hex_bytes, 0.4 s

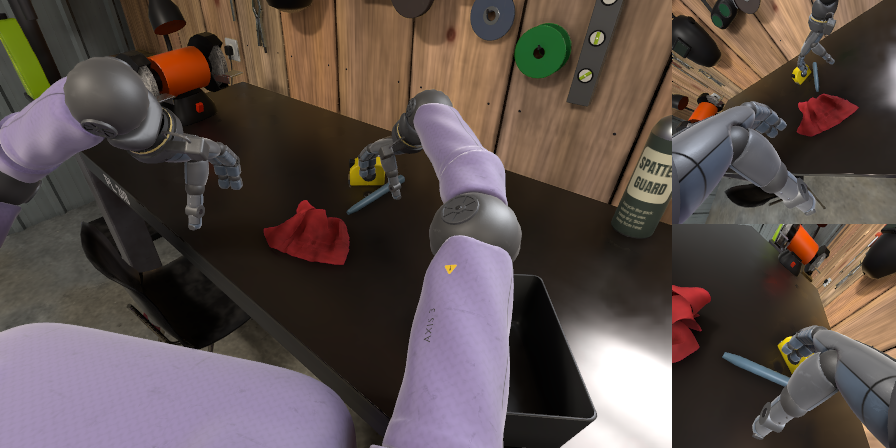R 72 424 712, -2 100 3, -50 -4 87, 83, tips 17 -11 104, 26 92 107, 7 92 107. L -184 302 476, 0 100 0, -25 0 -97, 83, tips 17 11 104, 26 -92 107, 7 -92 107. Camera 1382, -3 59 80, 100 4 0

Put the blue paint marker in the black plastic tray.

80F7E27F5800800800000800800800800800800800800800800800800800800800000800800800800800800800800800
